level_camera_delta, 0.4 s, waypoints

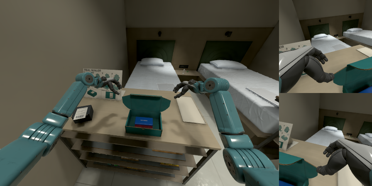R 232 335 493, -54 81 21, 22 -11 97, 47, tips 15 16 125, 21 78 125, 4 78 125. L -143 342 544, 58 81 7, -6 12 -99, 47, tips 15 -16 124, 21 -77 125, 4 -78 125. Base. Head 4 34. Camera 590, 0 56 83, 100 0 0

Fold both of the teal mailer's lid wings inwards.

R495507500500500500501t500500500i500501500m500500500 L500500500500500500499t499500500i500500500m501500500 B500500500 E500500
